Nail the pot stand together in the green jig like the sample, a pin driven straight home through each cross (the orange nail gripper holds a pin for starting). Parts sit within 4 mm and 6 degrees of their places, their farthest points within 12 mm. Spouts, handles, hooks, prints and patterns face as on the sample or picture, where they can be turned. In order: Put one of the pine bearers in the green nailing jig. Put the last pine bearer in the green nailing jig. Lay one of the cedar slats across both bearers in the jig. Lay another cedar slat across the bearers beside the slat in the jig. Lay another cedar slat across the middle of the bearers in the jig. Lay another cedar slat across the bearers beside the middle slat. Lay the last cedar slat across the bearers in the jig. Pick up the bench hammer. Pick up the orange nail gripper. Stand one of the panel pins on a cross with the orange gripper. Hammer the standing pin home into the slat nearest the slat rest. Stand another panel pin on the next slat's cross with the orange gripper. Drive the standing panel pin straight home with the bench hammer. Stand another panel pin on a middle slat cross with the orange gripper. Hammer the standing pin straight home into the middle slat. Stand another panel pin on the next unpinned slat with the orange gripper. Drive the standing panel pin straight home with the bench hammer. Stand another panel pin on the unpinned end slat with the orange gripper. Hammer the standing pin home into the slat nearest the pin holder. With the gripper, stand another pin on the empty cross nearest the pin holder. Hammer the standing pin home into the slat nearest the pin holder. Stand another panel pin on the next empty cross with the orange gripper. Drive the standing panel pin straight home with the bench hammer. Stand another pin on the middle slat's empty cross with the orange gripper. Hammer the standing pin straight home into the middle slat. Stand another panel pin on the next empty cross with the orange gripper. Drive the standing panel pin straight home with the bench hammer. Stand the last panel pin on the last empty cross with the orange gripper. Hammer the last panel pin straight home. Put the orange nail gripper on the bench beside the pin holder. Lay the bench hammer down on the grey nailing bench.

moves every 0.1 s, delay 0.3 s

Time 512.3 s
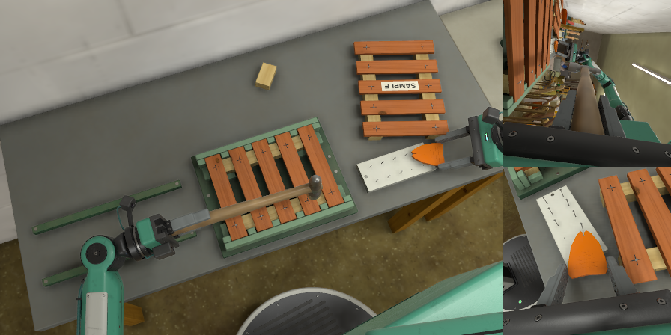C570 R608756352432573501502500600055e690647307 L482726309594490532491400497032e436739198

Le504503501
R494499498501500503500 L499498498e504503501
R495501497501500506500 Le504503501
R497501497500500507500 Le504503501
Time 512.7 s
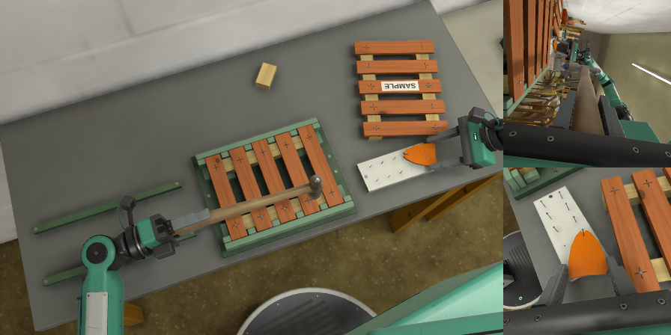C570 R604757352436577501502500600055e690648309 L482726309594490532491400497032e436739198

R504501498500500505500 Le504502501
R505500499 Le504502501
R503499501 Le504503501
R499499502 Le504503501
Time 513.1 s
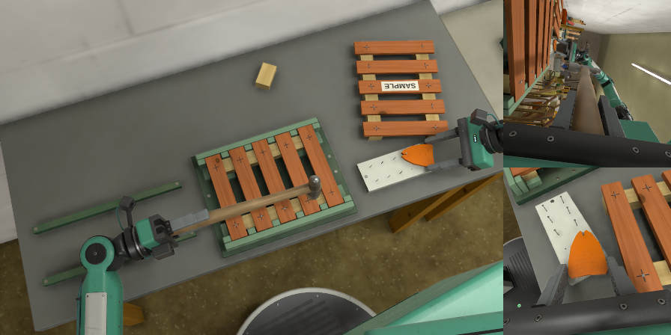C570 R603758352430572502502500600055e690650309 L482726309594490532491400497032e436739198

R496498501500500499500 Le504502501
R495498500 Le504502501
R497498497 Le504503501
R501499496 Le504503501
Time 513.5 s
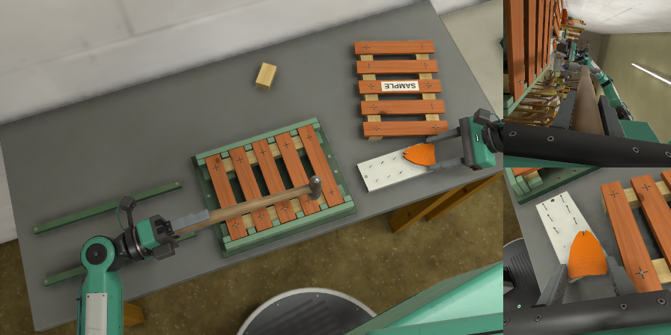C570 R604758352430571501501500600055e690650309 L482726308594490532491400497032e436739198

R504499497501500501500 Le504503501
R505499498 Le504502501
R506499499 Le504502501
R506499499 Le504502501
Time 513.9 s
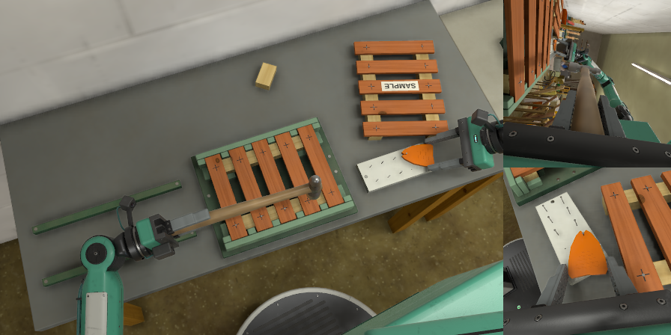C570 R603758352430571502502499600055e690650309 L482726309594490532491400497032e436739198

Le504503501
Le504503502
R506499499500500499500 Le504503502
Le504503502
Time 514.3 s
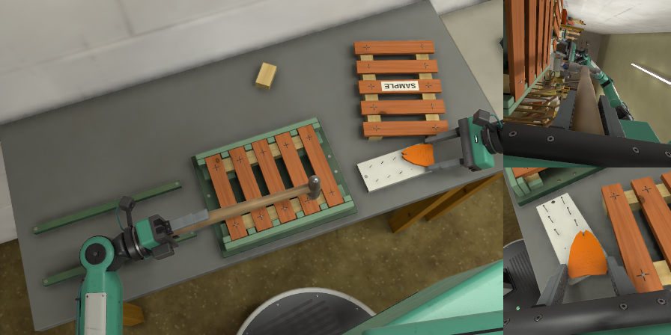C570 R603758352429570502502499600055e690650309 L482726308594490532491400497032e436739198

Le504502502
Le504502502
R506499499500500499500 Le504503502
R505499499 Le504503502
R502498499 Le504502502
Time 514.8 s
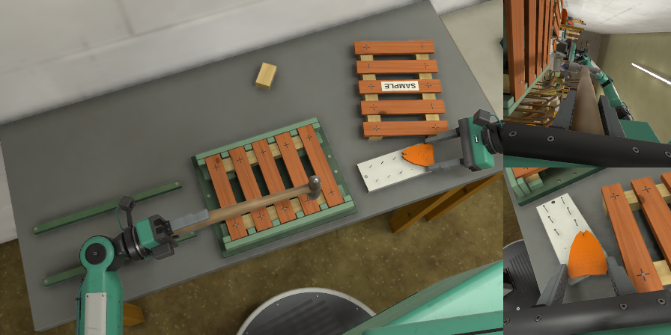C570 R603758352429570502502499600055e690650309 L482726308594490532491400497032e436739198

R500495499 Le504502502
R500489499 Le504503502
R500481499 Le504503501
R501473499 Le504503501
